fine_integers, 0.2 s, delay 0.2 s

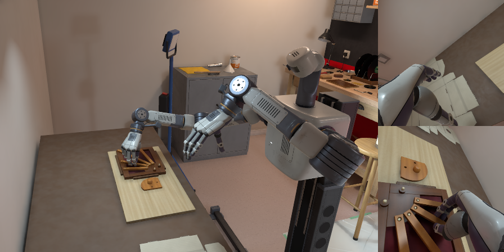R 640 -386 892, -1 0 -100, 59 81 0, 11, tips 14 32 125, 24 58 126, 6 59 126, -10 40 63, -21 39 57. L 519 141 1193, 0 0 -100, -100 0 0, 96, tips 15 12 123, 21 -106 124, 4 -106 125, -13 -107 122, -28 -104 102. Base. Camera 893 979 1651, -33 -86 -38, -94 34 4
64017,-38608,89224,-9689,-29822,-24,1104,1433,3250,12460,2360,5815,12592,595,5892,12573,-978,4048,6276,-2141,3930,5686,51943,14076,119319,-22214,22213,-2,9600,1506,1198,12309,2111,-10565,12424,395,-10619,12530,-1256,-10691,12154,-2816,-10438,10222,0,0,0

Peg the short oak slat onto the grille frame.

64022,-38604,90025,-9689,-29825,-25,1582,1419,2917,12457,2362,6220,12596,596,6295,12578,-985,4060,6263,-2071,3928,5757,51924,14050,119324,-22214,22213,-3,9600,1504,1197,12309,2112,-10565,12424,394,-10619,12530,-1257,-10691,12154,-2817,-10438,10222,-1,17,-1
